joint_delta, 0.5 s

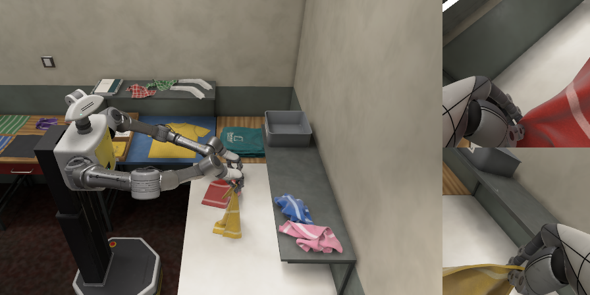R joints 101 53 -108 101 60 -36 71, 757 -112 337, 8 3 -100, 93 35 9, 0, tips 19 54 131, 28 65 138, 3 49 134, -11 49 131. L joints 34 39 -37 79 33 -44 26, 777 311 74, 17 -3 -99, -96 20 -17, 0, tips 19 -52 130, 24 -67 136, 6 -64 135, -11 -58 131. Torso joints 794. Base. Camera 699 -1301 1485, 0 80 -61, 100 1 0

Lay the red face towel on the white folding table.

R499499500497501502499500t502520489i492469487m503493495r500503501 L502497499494499503499500t501481490i498521492m500508496r500500500 B500500500
